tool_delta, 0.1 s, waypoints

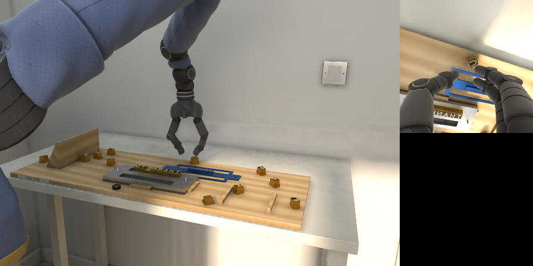R -36 370 1179, 6 100 1, 99 -6 -12, 32, tips 0 -28 176, 15 27 178, -15 26 178. Base. Camera 447, 0 26 97, 100 -1 0

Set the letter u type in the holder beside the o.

R509515503499502478501t500500500i500500500m500500500 B500500500
